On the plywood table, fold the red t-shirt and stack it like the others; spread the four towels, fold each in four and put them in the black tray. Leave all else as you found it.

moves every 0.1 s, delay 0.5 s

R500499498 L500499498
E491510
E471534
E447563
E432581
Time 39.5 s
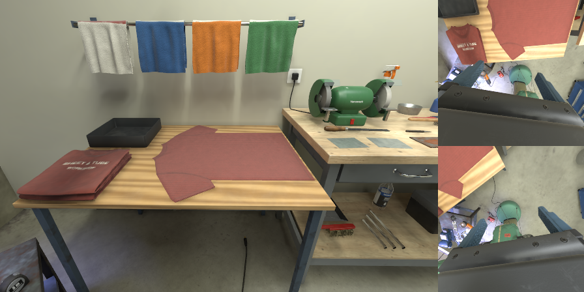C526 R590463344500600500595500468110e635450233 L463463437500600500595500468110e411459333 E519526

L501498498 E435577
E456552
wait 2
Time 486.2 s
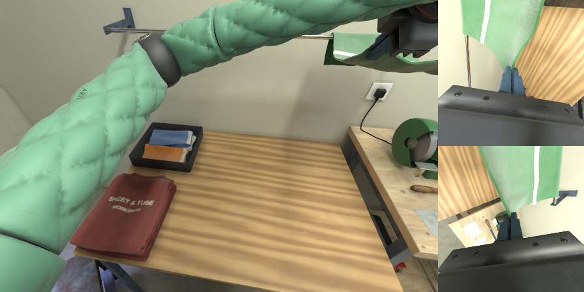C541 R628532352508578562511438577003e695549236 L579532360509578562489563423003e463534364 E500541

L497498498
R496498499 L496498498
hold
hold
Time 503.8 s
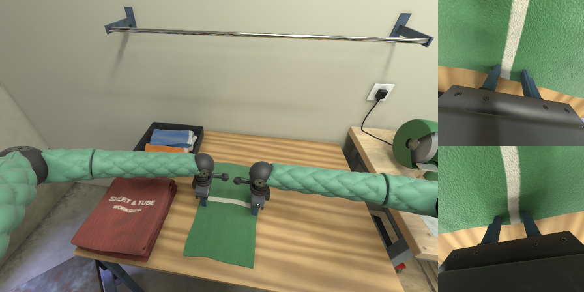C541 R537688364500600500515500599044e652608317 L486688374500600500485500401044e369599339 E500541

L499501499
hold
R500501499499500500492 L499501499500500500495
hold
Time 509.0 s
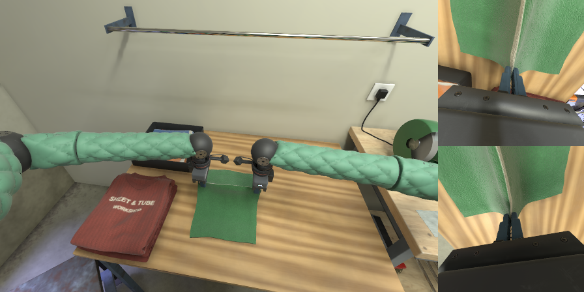C541 R537658370501600507515493599004e654597321 L485658377501600507485507401004e365584340 E500541

R499474509504500499500 L500474510504500499500
R500477509504500499500 L500477509504500499500
R500479509503500499500 L499479509504500500500
R500480509503500500500 L499480509504500500500
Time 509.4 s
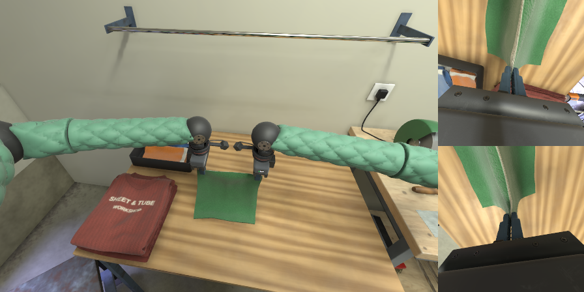C541 R537646374502599511515489598004e654590324 L485646382502599511485511402004e363577341 E500541

R499482509504500500500 L500482509503500499500
R500485508504500499500 L500485507503500499500
R500490504 L500490504
hold
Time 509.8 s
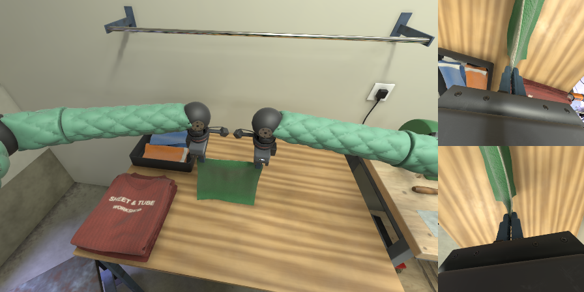C541 R537635379503599516515484598004e653585326 L485635386503599516485516402004e363573341 E500541

hold
hold
hold
hold
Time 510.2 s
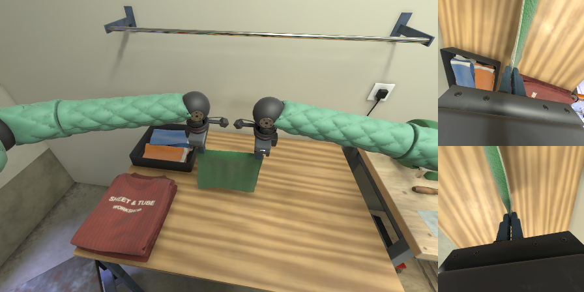C541 R537629383503598520515479597004e653582327 L485629390503598520485520403004e363570342 E500541

R499503497501500500500 L499504497502500500500
R498508494502500500500 L499508494503500500500e501504500
R498510490503500500500 L499510490503499500500
R498510488503499500500 L498509488503499500500
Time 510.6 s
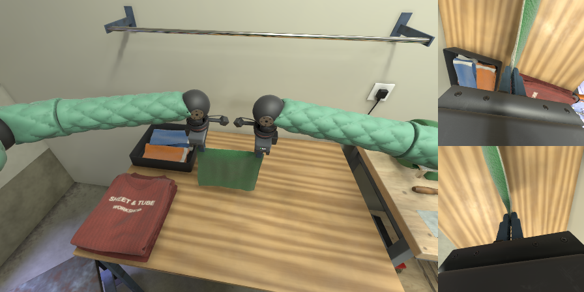C541 R537629382503598520515479597004e653582327 L485629390503598520485520403004e363570342 E500541

R497510485503499500500 L497510484503500499500
R496510482504500499500 L497510481504500499500
R496510478504500499500 L496510478504500499500
R496511475504500499500 L496511475504500500500
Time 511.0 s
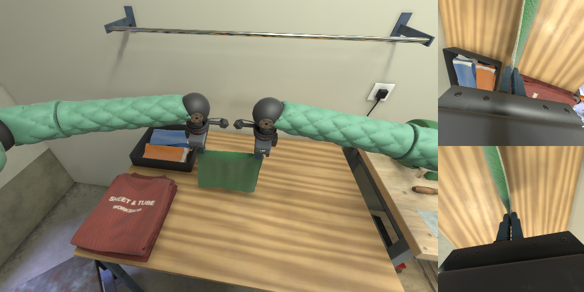C541 R537631381503598522515478596004e653584326 L485631389503597522486523404004e362571341 E500541

R496512473504500499500e500508497 L496513473504500500500
R496512474504500499500 L496513474504500499500
R496514472505500500500 L496514473505500499500
R495515471505500500500 L496515472505500499500
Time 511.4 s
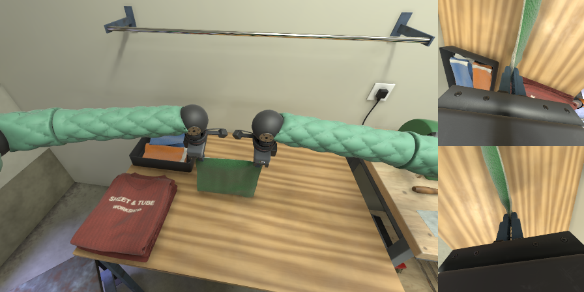C541 R536637373504596527514472595004e654587324 L484636381504596528486528405004e359574338 E500541

R495516471505500499500 L496516470505500500500e495512493
R496517472505500499500 L495517471505500500500
R496518473505500499500 L496518472505500499500
R496520472505500499500 L496519473505500499500
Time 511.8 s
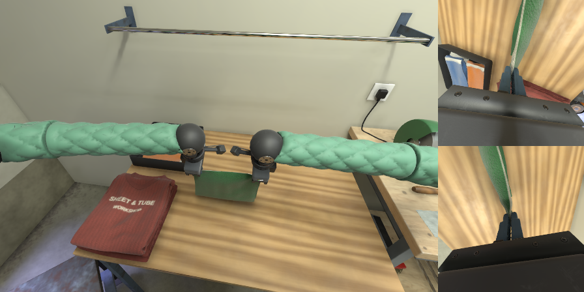C541 R534642364505595532514467594004e655592322 L482642372505594533487533407004e356579335 E500541

R496521473505500499500 L496521474505500499500
R495522474506500499500e494518497 L496522474506500499500
R496522475506500499500 L496522475506500499500
R497522476506500499500 L496522476506500499500
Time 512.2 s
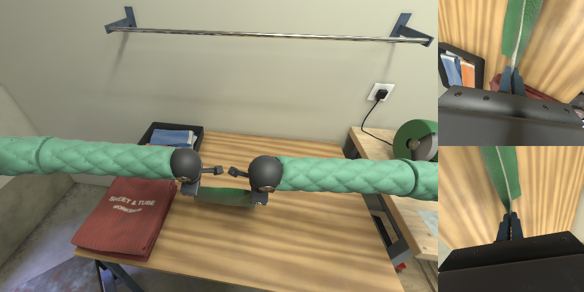C541 R532651350505592540513460591004e654599320 L481651358506591540487541410004e353585331 E500541

R497522479505500499500 L497522479505500500500e499517492
R497522480505500499500 L498522480505500500500e500517492
R497522482506500499500 L498522482506500499500e500518491
R498522482506500499500 L498522482506500499500
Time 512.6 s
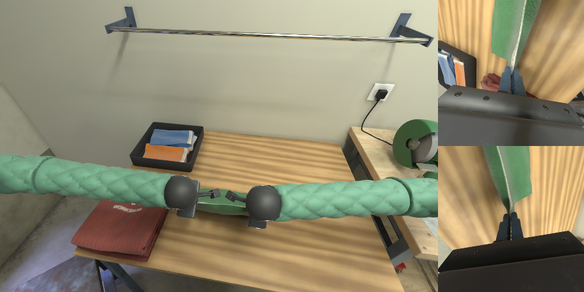C541 R530661340507588547513452587004e652607318 L479661347507588547488548413004e351594326 E500541

R498519485506500499500 L498519484506500499500
R498517486506500500500 L498517486506500499500
R498516488505500500500 L498516488505500500500
R499514490504500499500e495508498 L499515490504500500500
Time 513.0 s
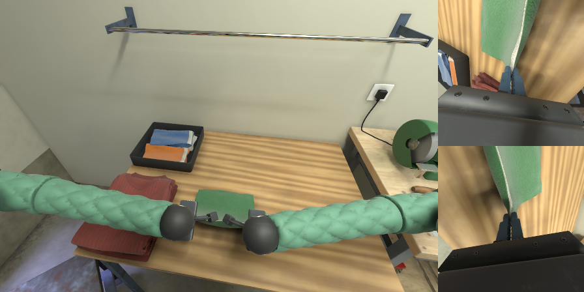C541 R529670332508584553512446584004e649616315 L478670340507585553488553416004e351603322 E500541

R499513491503500499500 L499513492504500499500
R499511493503500500500 L499511493504500499500
R500505496
R500500498501500500500 L500500498
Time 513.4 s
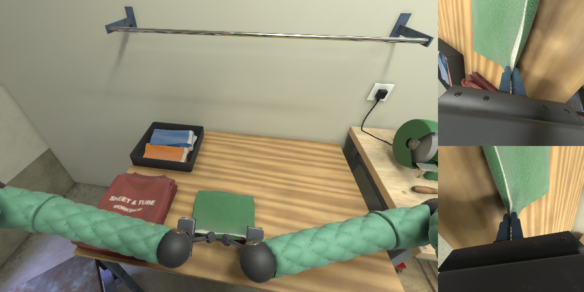C541 R529678326508580560512440579004e647623312 L477678334509580560489560421004e351610318 E500541

R500499499
hold
hold
R500498499501500500500
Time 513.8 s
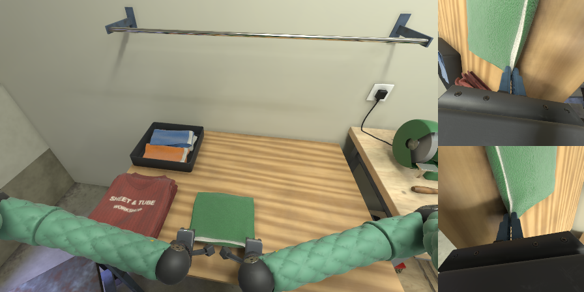C541 R528684323509577563511436576004e645626311 L476684331509576564489565424004e351614315 E500541

L501499499
R500499499
hold
hold
hold
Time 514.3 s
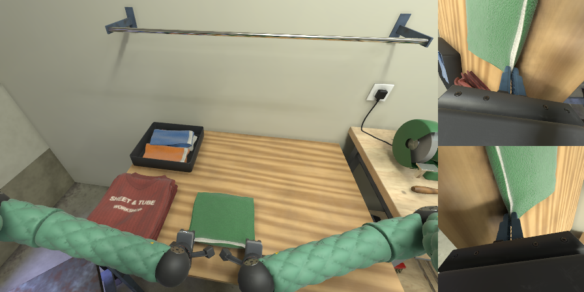C541 R528684323509577563511436576004e645626311 L476684331509576564489564424004e351614315 E500541

R501499499500500500510 L500499500500501500510
R501499499500500500512 L500499500500501500512
R501499500500500499500
R500499499500500499504 L500498498500500500511
R499497495499500500500 L499497495499500500500
